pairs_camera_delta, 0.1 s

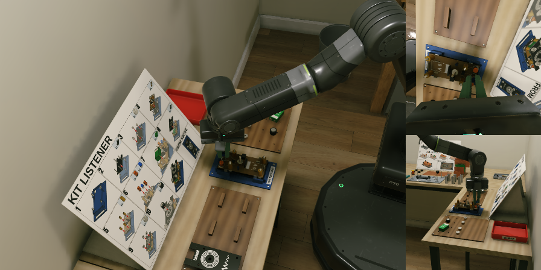R 56 48 1157, 7 62 78, -100 7 4, 8. Camera 995, -8 -62 -78

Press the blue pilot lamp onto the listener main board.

position x=+0 y=+4 z=+6 grip=-8
